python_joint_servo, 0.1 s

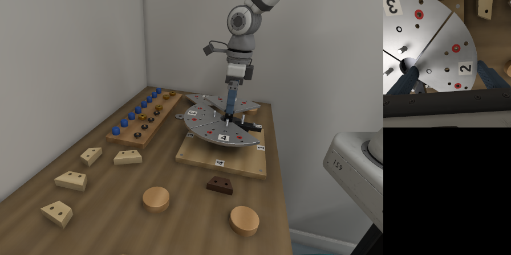R joints 40 21 124 0 35 -21, 384 -272 118, 0 1 -100, -33 -94 -1, 105. Torso joints 553. Base. Camera 575 338 388, -10 -86 -51, -99 9 6
arm.servo_j([0.701, 0.373, 2.158, 0.007, 0.615, -0.373])
arm.gripper.move(0.105)
torso.move(0.553)
base.move(0.000, 0.000, 0.000)

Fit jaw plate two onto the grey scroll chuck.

arm.servo_j([0.701, 0.381, 2.161, 0.006, 0.602, -0.372])
arm.gripper.move(0.095)
